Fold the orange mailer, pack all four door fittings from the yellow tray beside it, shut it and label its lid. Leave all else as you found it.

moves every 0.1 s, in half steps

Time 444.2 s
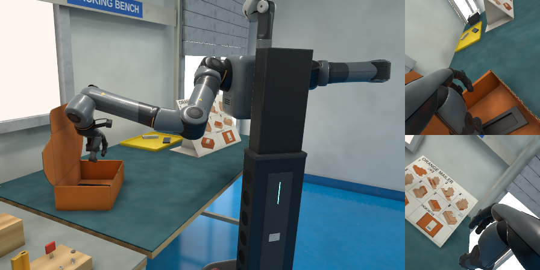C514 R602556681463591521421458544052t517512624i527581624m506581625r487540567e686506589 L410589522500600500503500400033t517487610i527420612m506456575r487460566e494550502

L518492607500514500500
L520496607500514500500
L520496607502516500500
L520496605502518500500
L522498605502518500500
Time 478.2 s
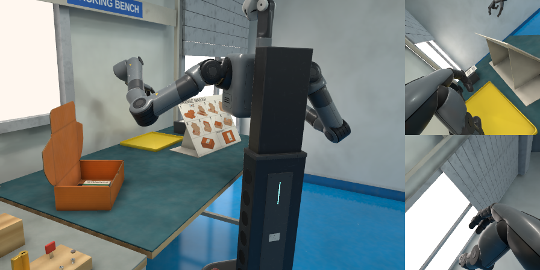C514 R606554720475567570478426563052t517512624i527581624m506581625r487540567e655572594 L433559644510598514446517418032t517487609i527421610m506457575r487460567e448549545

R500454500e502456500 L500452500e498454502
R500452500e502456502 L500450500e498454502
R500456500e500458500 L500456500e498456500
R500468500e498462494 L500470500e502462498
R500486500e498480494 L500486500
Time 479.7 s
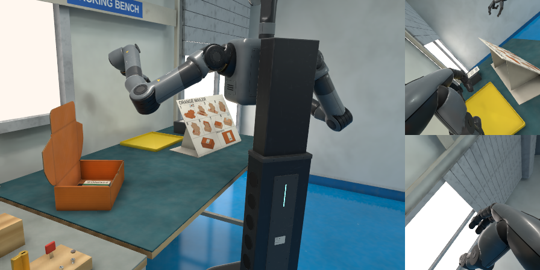C514 R597541715470567568473426562052t517512624i527581624m506581625r487540567e655560593 L429546627509599515452517414032t517487609i527421610m506457575r487460567e451536533

R500496494 B467498550
B462498556
R500500500 L502498498 B458497562
B453497568
L502498496 B450496573
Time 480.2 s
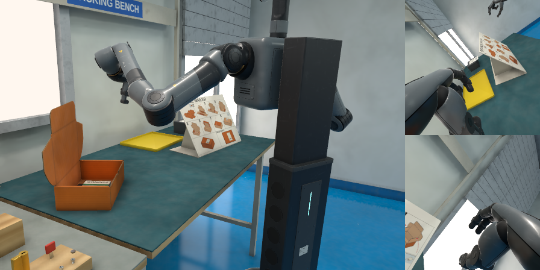C514 R573541700457567560461426555052t517512624i527581624m506581625r487540567e654560593 L427546579506599516470517406032t517487609i527421610m506457575r487460567e469536488

R502496496 B447496575
B445496578
B445496578
B445495580
L502500502 B445495579
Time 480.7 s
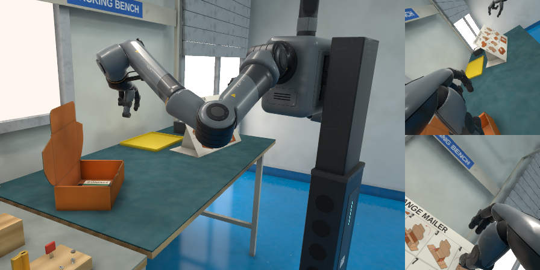C514 R542541665440567543445426539052t517512624i527581624m506581625r487540567e655560591 L445546502500598517503517402032t517487609i527421610m506457575r487460567e510536436

R502500500 B446496576
B448496571
B451496568
B454497564
L498500504 B458497557
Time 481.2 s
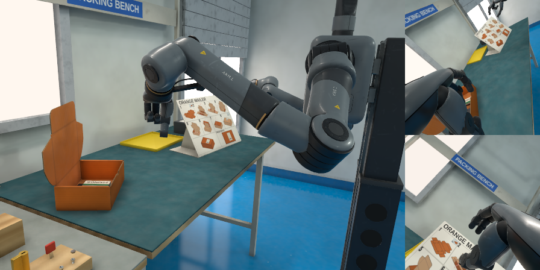C514 R529541630430567525437426523052t517512624i527581624m506581625r487540567e656560589 L478546448495598517529518406032t517487609i527421610m506457575r487460567e560537400

R500502504 B463498551
B469498545
L498500504 B475498536
B480499527
R498502504500500500500 B486499517
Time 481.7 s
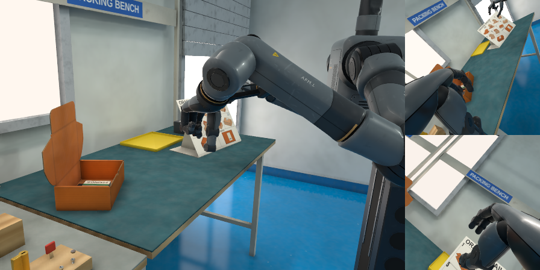C514 R525541611427567515434426514052t517512624i527581624m506581625r487540567e657560588 L502546423492598516543518411032t517487609i527421610m506457575r487460567e593537386

L496500504 B493499509
B501499506
B510499507
B520499513
B529500522
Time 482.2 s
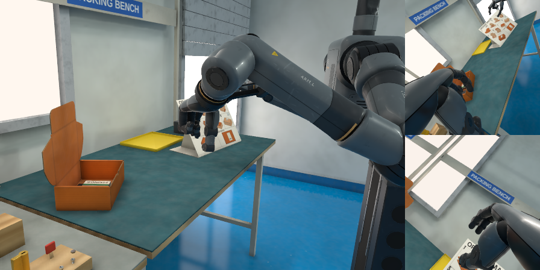C514 R522541611427567514434426513052t517512624i527581624m506581625r487540567e654560589 L500545423492598516543518412032t517487609i527421610m506457575r487460567e592537386

B538501530
R494502498 L496502498 B547501533
B554502533
B559502536
B563503539
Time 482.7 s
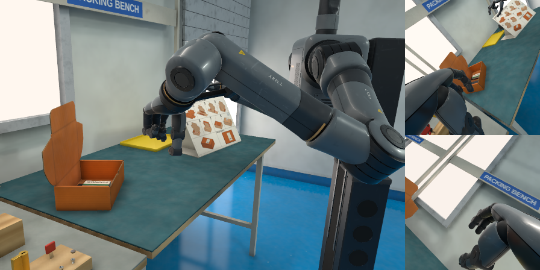C514 R479541602426567505433426505052t517512624i527581624m506581625r487540567e617560596 L479546413491598515554517417032t517487609i527421610m506457575r487460567e578537387

B566503539
B567503539
B567503537
B565503536
B561503533
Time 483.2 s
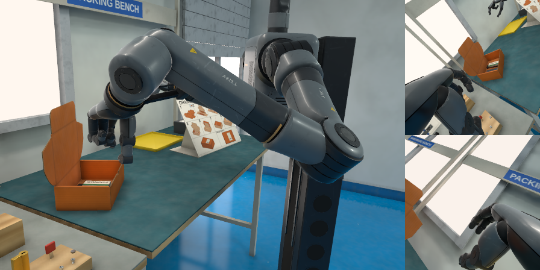C514 R429541585426567495433426495052t517512624i527581624m506581625r487540567e568560599 L457546398489599513565517426032t517487609i527421610m506457575r487460567e558537387

B556503529
B549502525
B540502519
B532502515
R508496503 L504498502 B523501510
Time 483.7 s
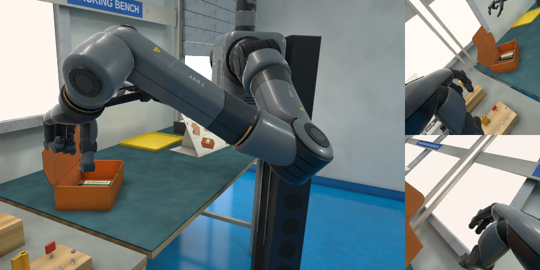C514 R399541571427567488434426489052t517512624i527581624m506581625r487540567e533560597 L443546387488599512571517432032t517487609i527421610m506457575r487460567e544536385

L504498502 B512501503
hold
hold
hold
hold
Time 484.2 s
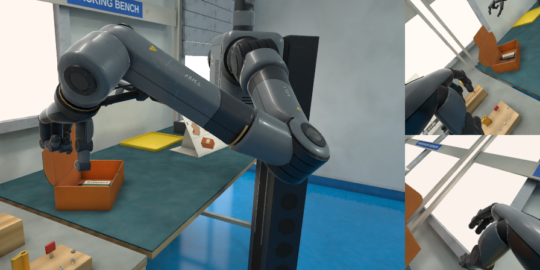C514 R399541572427567488434426490052t517512624i527581624m506581625r487540567e530560597 L442545387487598512571517432032t517487609i527421610m506457575r487460567e542536384

hold
hold
R500500500
hold
hold
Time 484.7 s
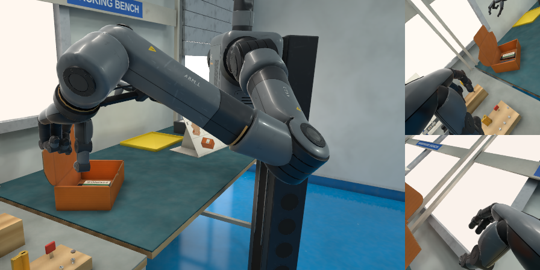C514 R398541571427567488434426489052t517512624i527581624m506581625r487540567e530560597 L442546387488598512571517432032t517487609i527421610m506457575r487460567e542537384

hold
Lt500500501i500499501 B500500500
Lt500503506i500494508m500499509
Lt500512512i501484513m500487532
Lt500521512i502480511m500458546
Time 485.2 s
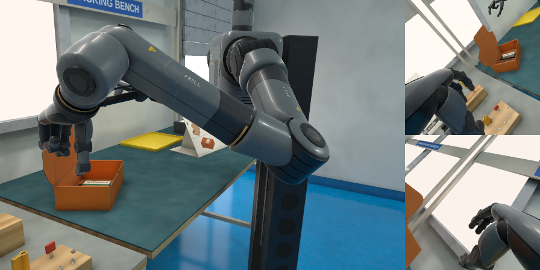C514 R398541571427567488434426489052t517512624i527581624m506581625r487540567e530560597 L442546387488598512571517432050t517495619i528408622m506451599r487460567e542537384

Lt500521506i501485505m500446536
Li501490500m500454515
Lt501506499m500474501
Lm500488499
Lt500501500
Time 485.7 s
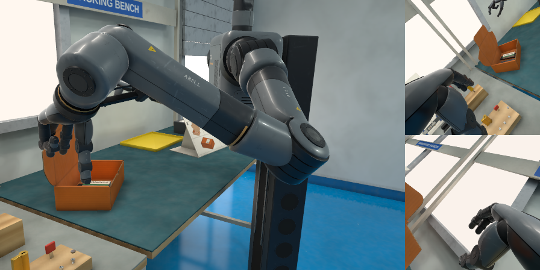C514 R398541571427567488434426489052t517512624i527581624m506581625r487540567e530560597 L442546387488598512571517432096t517513622i529395624m506394625r487460567e542537384

L491496519500496500500t500494502i500505501m500507500
L474490558500486502500t500489502i499510501m500512500
L458486587500478502500t500487501i499510500m500512500
L455482598500476502500t500488500i499508499m500512500
L455482600502474504500t500490499i499508499m500512500
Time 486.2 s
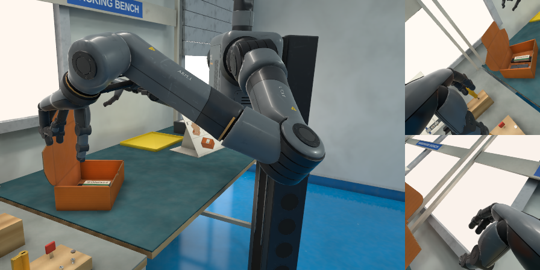C514 R398541571427567488434426489052t517512624i527581624m506581625r487540567e530560597 L433543406485598510581518445071t517497624i528409625m506410625r487460567e540537384

L455484598502474504500t500489500i499510500m500512500
L455484596500476504500t500487500i499511500m500512500
L455482596500476504500t500488500i499511500m500512500
L453482598502476504500t500490500i499510500m500505500e430498499
L453482600502476504500t500498500i499505500m500505500e414504508
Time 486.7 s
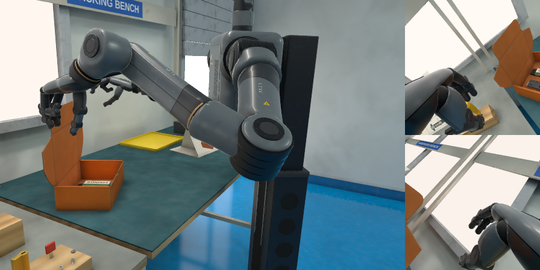C514 R398541571427567488434426489052t517512624i527581624m506581625r487540567e530560597 L420538432481598507591520465038t517480624i526426625m506426625r487460567e526535382

L453484600502476504500t500498500i500504500e405506517
L455484598500476504500t499500500m500501500e396508530
L455482598500476504500t500492499i500505499m500503499r500500499
L455482598502476504500t500499500i500501500m500501500r500500501
L455484598502476504500t500499500i500499500m500500501r500500501
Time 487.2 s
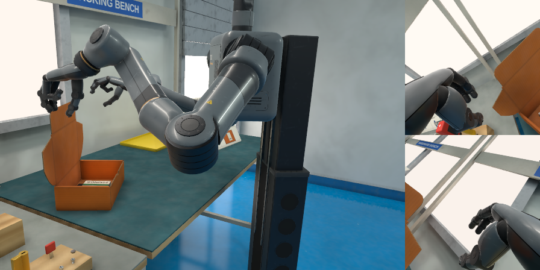C514 R398541571427567488434426489052t517512624i527581624m506581625r487540567e530560597 L407534458477597503597523487031t517477623i526430625m506429624r487460567e497536392

L455484598500476504500t500502500m500499500
L455484598500476502500
L457488597500478500500
L461496599500482496500
L465510599501490490500
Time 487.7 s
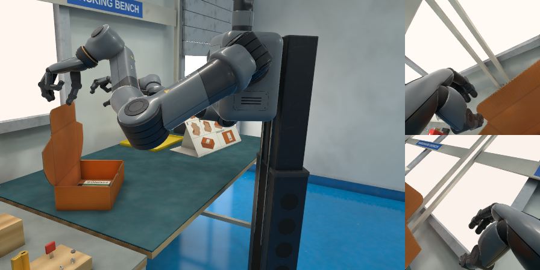C514 R398541571427567488434426489052t517512624i527581624m506581625r487540567e530560597 L396531483478597498597522506034t517478623i526428625m506429624r487460567e471533416

L471524592503496484500
L475538574503500480500
L482548549503500480500
L487556521503500484500
L492548501501502488500e504506502
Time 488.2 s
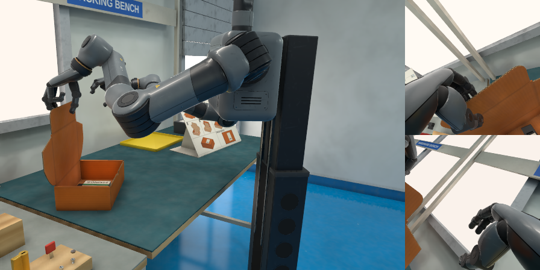C514 R398541571427567488434426489052t517512624i527581624m506581625r487540567e530560597 L390544500496600499600504509034t517478623i526428625m506429624r487460567e464531433

L496524496
L500506498502500500500
L502500500
hold
hold
hold
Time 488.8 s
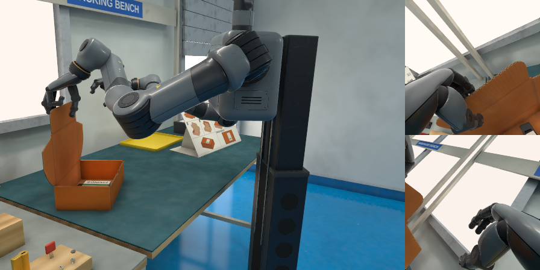C514 R398541571427567488434426489052t517512624i527581624m506581625r487540567e530559597 L390545500497600500600503508034t517478623i526428625m506429624r487460567e464532432

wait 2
L500498500t500498500i500502500m500501500
Lt500496500i500505500m500504500
Lt500496500
Lt500496500i500505500m500504500
Lt500497500i500505500m500504500
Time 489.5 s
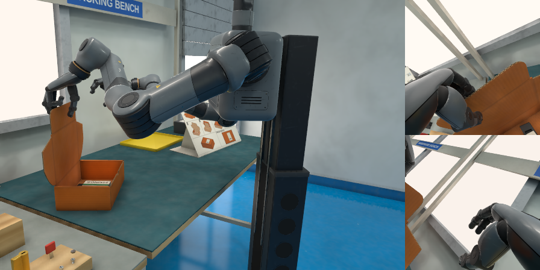C514 R398541571427567488434426489052t517512624i527581624m506581625r487540567e530559597 L390545500497600500600503508025t517474623i525434625m506433624r487460567e464532432

Lt500497500i500505500m500504500
Lt500497500i499505500m500504500
Lt500497500i499505500m500504500
Lt500496500i499506500m500504500
Lt500496500i499506499m500504500
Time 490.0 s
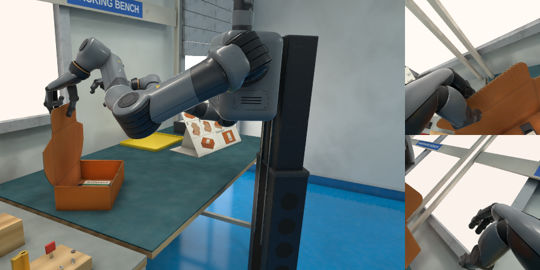C514 R398541571427567488434426489052t517512624i527581624m506581625r487540567e530559597 L390545500497600500600503508011t517469623i524443625m506440624r487460567e464532432

Lt500496500i499506499m500504500
Lt500496500i500505500m500504500
Lt500496500m500504500
Lt500496500m500505500
Lt500501500m500505500
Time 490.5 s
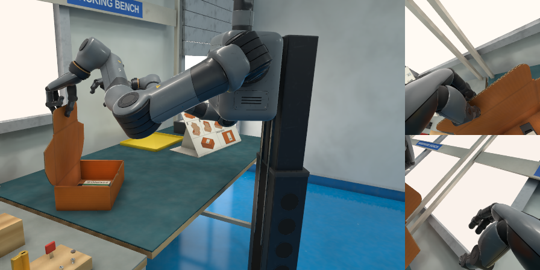C514 R398541571427567488434426489052t517512624i527581624m506581625r487540567e530559597 L390545500497600500600503508001t517464624i524447625m506446625r487460567e464532432

Lt500495498i500505498m500501499r500500499
Lt501488496i499508497m500503497r500500497
Lt502481493i499510496m500505496
Lr500500497
Li499511496r500500497
Lr500500497
Lt502484494r500500497
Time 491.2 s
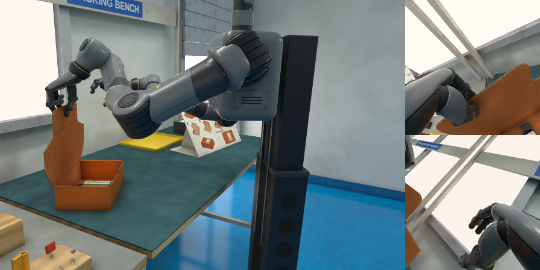C514 R398541571427567488434426489052t517512624i527581624m506581625r487540567e530559597 L390545500497600500600503508000t517462623i524448625m506447623r487460562e464532432

hold
Lr500500497
L504502500499500512500
L508502499496500528500
L510504499496500534500m500505498r500499499
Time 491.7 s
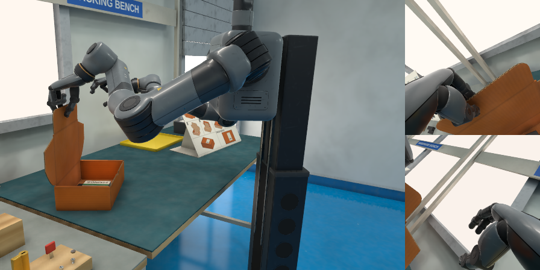C514 R398541571427567488434426489052t517512624i527581624m506581625r487540567e530559597 L391545500483599498598517508000t517462623i524448625m506447623r487460558e466533430

L508506499499500536500
L508508499497500536500
L508510499496500534500r500499499
L508514497496498534500e518514477
L508518497497498536500e518514477
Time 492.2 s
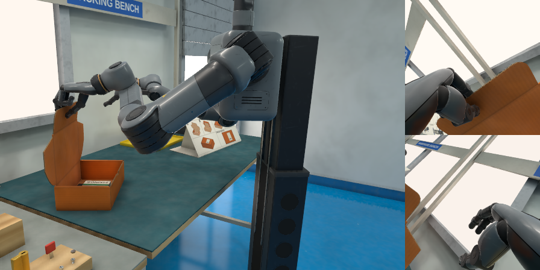C514 R398541571427567488434426489052t517512624i527581624m506581625r487540567e530559597 L392545500454589496589546508000t517462623i524448625m506447624r487458557e471538424

L508522497497500536500e519516481
L506524498496500534500e519516483
L504528498496500534500e519514487
L502530498497500536500i499513495r500499499e517514489
L502532498497500536500e514514493
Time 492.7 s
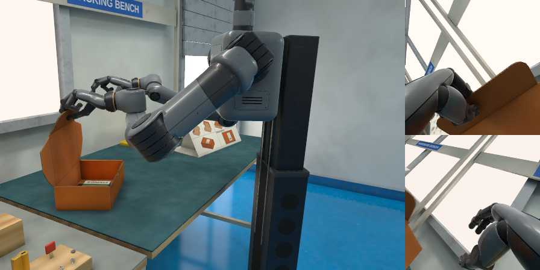C514 R399541571427567488434426489052t517512624i527581624m506581625r487540567e530559597 L394548500425565494565576506000t517461622i524447626m506446624r486457556e475541420

L502534498496500534500e510512497
L500534496496498534500t503487495i499514494e508510501
L500534496496498534500e505508508
L500534496496500534500
L496534496496500534500
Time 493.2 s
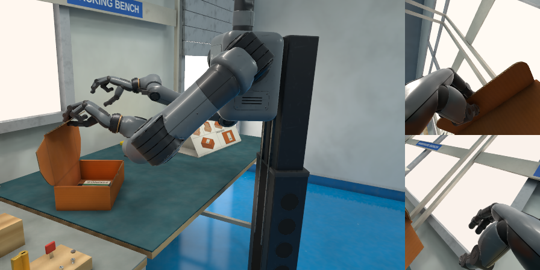C514 R399541571427567488434426489052t517512624i527581624m506581625r487540567e530560597 L395552500407536492536593503000t517460622i524447625m506446624r486457556e477544421

L496532496496500534500
L496530496498500532500
L496522498499500520500
hold
hold
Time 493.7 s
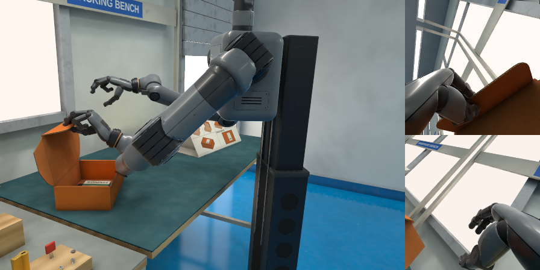C514 R398541571427567488434426489052t517512624i527581624m506581625r487540567e530560597 L395556500402517492517599502000t517461622i524447625m506446624r486457556e476546425

hold
Rt500505500i500495500m500495500 L504494498501500482500t501493498i499508497m500504498
L510482499502500468500t500499500i500501500m500501500
Rt500505500i500495500m500495500 L524472498502500466500t500501500i500499500m500499500e508494471
Rt500504500i500496500m500496500 L536466499502500468500t500501500i500498500m500498500e508496475
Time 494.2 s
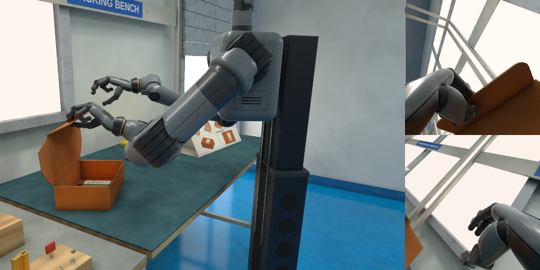C514 R398541571427567488434426489043t517517624i526576624m506576625r487540567e530560597 L398552501406534492534594503000t517462623i524446626m506445624r486457556e478545421

Ri500499500m500498499 L542462501502500470500t500502499i500496500m500498499e511500481
R500502498502500498500t501513497i500494499m500494498r500500498 L542462499502500474500t500502500m500497500e511500485
R500510494505496486500t500502499i500499500m500499500r500499500 L531468482502500474500t500508500i501490499m500492500r500501503e512496477
R501518492508492473500t501509498i500495499m500495499r500500499 L517478465502502474500t500514501i502483500m500487500r500501505e515492463
R501522492510490467500t500495501i500502501m500502501r500500501 L509488453502504476500t500515501i501487499m500487500r500500506e519486455
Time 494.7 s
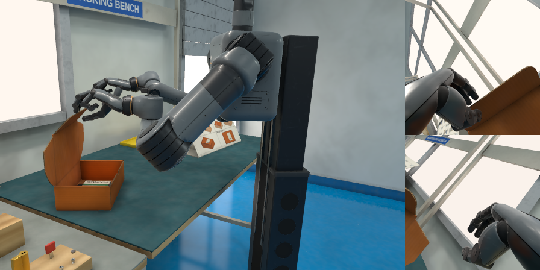C514 R399544570437577488425436484027t517526622i526571624m506570623r487540566e528555603 L407544496420560495560580504025t517474623i526431625m506433624r487458560e481544413

R499522490509490465500 L502492448500504476500t500509501i501492500m500491501r500501505
R499524488511490465500 L500494448500504476500i500498499r500501505
R499524488511488465500 L502494448500504476500r500502504
R499524490511488465500 L502494446500502476500e523472452
R499524490509490465500 L500494448500502478500e521468454
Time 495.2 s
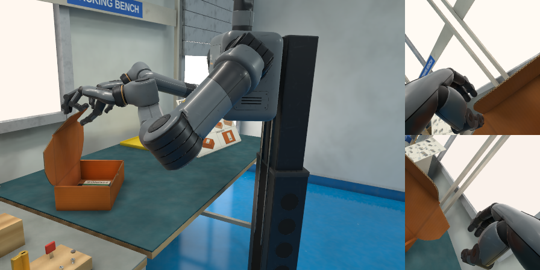C514 R399551567463593491412462471036t517521623i526573625m506573624r487540567e515540617 L408543482435576497576565502037t517480624i526427624m506427625r487460566e488538400

R499524488509490465500 L498494450502504478500e523468456
R497524488507490465500 L498496452504504478500e525468458
R491522487500494466500 L494500450508504475500
R485520485490498467500 L489506453514504475500
R481514485480504473500 L485512459520504476500
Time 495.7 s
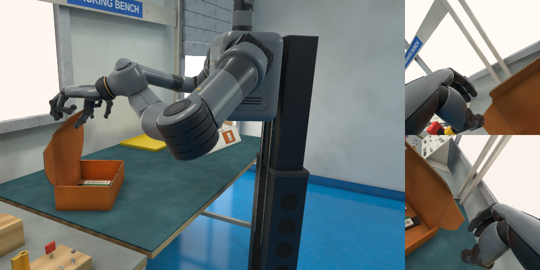C514 R398557563496599491407493464036t517521623i526573625m506573624r487540567e500532619 L407544469453588505588547503037t517480624i526427624m506427625r487460566e495529389

R479508487474510480500 L479516465527502480500
R479504487471514486500 L478520474529502482500
R479502489471516490500 L478522478531502482500
R479502491471516492500 L476522478533500482500e517490489
R479500491471516494500 L474524476533500484500e513490491
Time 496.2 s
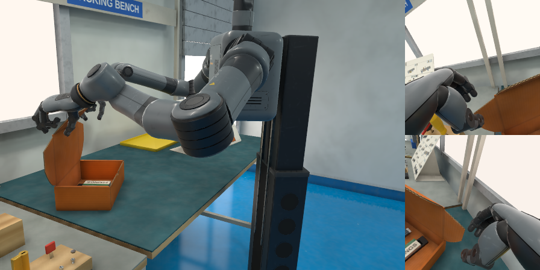C514 R392559559507592462402498478036t517521623i526573625m506573624r487540567e495536615 L401550462472590534596525512037t517480624i526427624m506427625r487460566e501526384

R479500491471516494500 L474524476533500484500
R481502489471516492500 L474524478533502482500
R479500489471516494500 L474526478533502482500
R479502491471516494500 L474526478533500484500
R481502491471516492500 L476526478531500484500
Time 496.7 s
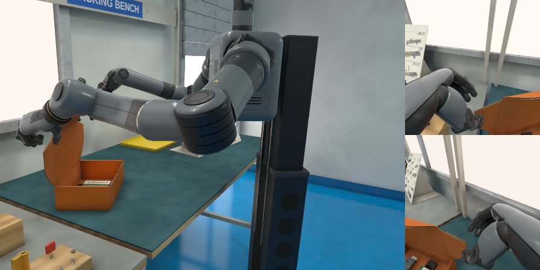C514 R387559556505579439400500492036t517521623i526573625m506573624r487540567e494543610 L395556457486579559599506516037t517480624i526427624m506427625r487460566e503524383

R483502491473514492500 L479524482529502484500
R490502495484510497500 L485514489519500491500
hold
R502500500 L502500500500500500500
hold
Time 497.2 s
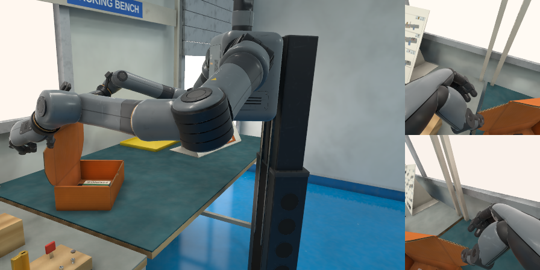C514 R385559554503571429400503499036t517521623i526573625m506573624r487540567e494546608 L392559455492571570599497515037t517480624i526427624m506427625r487460566e502523383

hold
hold
hold
hold
R502498500
hold
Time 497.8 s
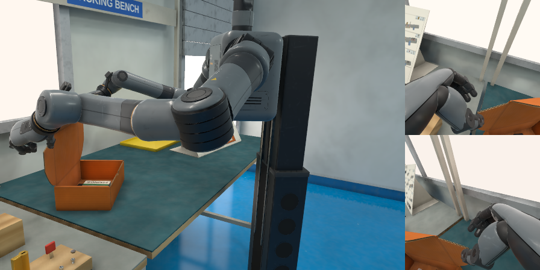C514 R385559554503571429400503499036t517521623i526573625m506573624r487540567e494546608 L392559455491571570599497515037t517480624i526427624m506427625r487460566e502523383

hold
hold
R505520484500502502500t500501500i500499500 L501518518500500502500t500498500m500501500
R510538467500502504500t500508499i500495499m500496499r500500499 L501536536500500504500t500494499i500502500m500503499
R513544461498502504500t500502500i500497500m500498500r500500501 L501544544498500506500t500497500i500501501m500503500
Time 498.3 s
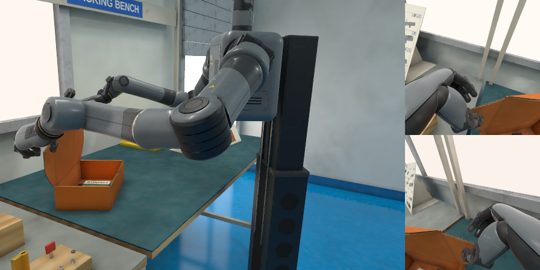C514 R386564549501571430400501500030t517525623i526571624m506571624r487540566e496548606 L392564460490571570599499515032t517476623i526428624m506429624r487460566e501527385

R511542463498502506500t500505499i500497499m500497499r500501500 L503542540498500506500t500497499i500501500
R506526477500502504500t501515496i499492498m500493498r500500498 L502526524t500491498i500504499m500505499r500499498
Rt500501500i500499500m500499500r500500499 Lt499500500i500502500m500501500r500500501
Rt500506499i500496500m500497500r500500498 Lt500503501m500499500r500500501
Rt499491502i500504501m500503501r500500502 L502500500
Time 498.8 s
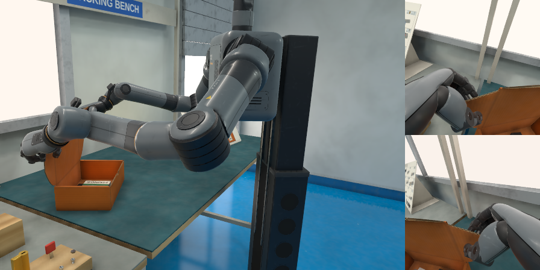C514 R387568545499571429400499501018t517532622i525566624m506567623r487541565e498551604 L393569464489571570599501515028t517475623i526430625m506431624r487460567e501534389

Rt499496502i500500501m500500501 Lt500499500i500503500m500503500
Rt500499502i500497501m500497501 Lt500495500i499506500m500505500
Rt500503501 Lm500505500
Rt500505500i499494500m500495500 Lt500496500i499506500m500505500
Rt500506500i499494500m500495500 Lt500496500i499506500m500505500
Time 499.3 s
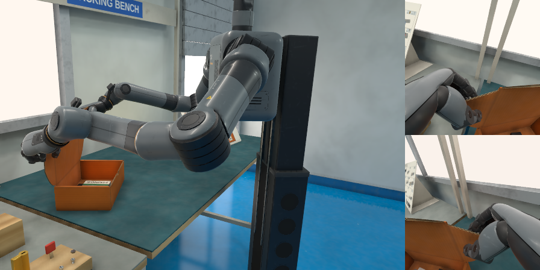C514 R387568546499571429400499501014t517531624i525562625m506563624r487540567e498551604 L393569464489571570599501515017t517470623i525438625m506437625r487460567e501534389

Rt500505500i499494500m500495500 Lt500496500i499506500m500505500
Rt500505500i499493500m500495500 Lt500496500i499506500m500505500
Rt500505500i499493500m500495500 Lt500496500i499506500m500505500
Rt500505500i500497499m500495500 Lt500496500i499507499m500505500
Rt500505500m500495500 Lt500496500m500505500
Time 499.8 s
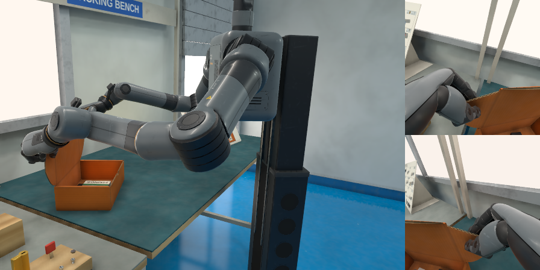C514 R387568546499571429400499501001t517538624i524554626m506556625r487540567e498551604 L393569464489571570599501515003t517465624i524446625m506444625r487460567e501534389

Rt500502499i500496499m500499500 Lt500496500m500504500
Rt501508497i499492498m500497498r500500498 Lt500496499m500501499
Rt502515494i499489497m500494496r500500497 Lt501490496i500506498m500504497r500500498
Rt502519492i499488495m500492495r500500497 Lt502483493i499509496m500507495r500500497
Rm500493496r500500497 Lt502483493i499509496m500508496r500500497
Rt503519493i499489496r500500497 Lt502483494i499510496r500500497
